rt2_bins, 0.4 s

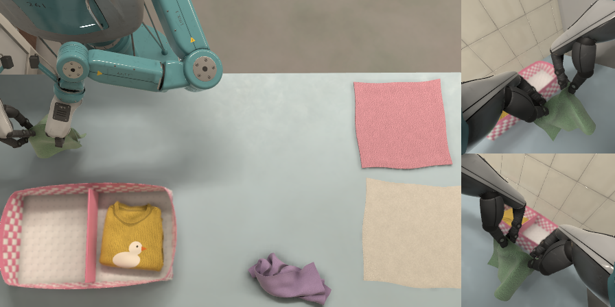R 460 -64 945, 1 30 -95, 99 13 5, 2, tips 16 34 124, 22 50 126, 5 53 124. L 461 10 945, 1 -30 -95, -99 14 -6, 4, tips 16 -33 125, 21 -50 126, 5 -52 123. Base. Camera 784 429 2042, -23 0 -97, 1 100 0

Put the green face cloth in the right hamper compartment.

0 128 128 128 128 128 128 255 128 128 128 128 128 128 128 128 128 128 128 128 128 128 128 254 128 128 128 128 128 128 128 128 128 141 124 128
